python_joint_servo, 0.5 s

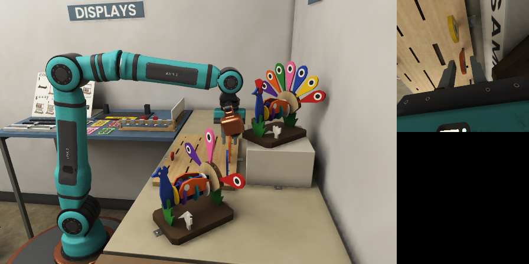R joints 16 3 97 0 80 98, 662 -170 958, 0 0 -100, 92 -40 0, 31. Camera 332 -1068 1351, 22 91 -35, 97 -24 -4
arm.servo_j([0.274, 0.049, 1.689, -0.002, 1.402, 1.706])
arm.gripper.move(0.031)

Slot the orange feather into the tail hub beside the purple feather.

arm.servo_j([0.274, 0.050, 1.713, -0.001, 1.376, 1.708])
